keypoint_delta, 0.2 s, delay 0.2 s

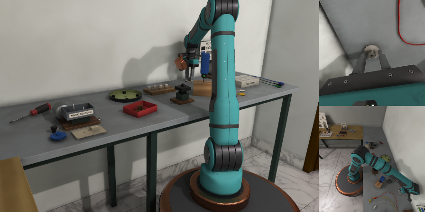R 202 405 1677, 0 100 0, 56 0 -83, 36. Camera 435, 1 34 94, 100 -2 0

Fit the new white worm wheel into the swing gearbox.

R500503499520501471480501531
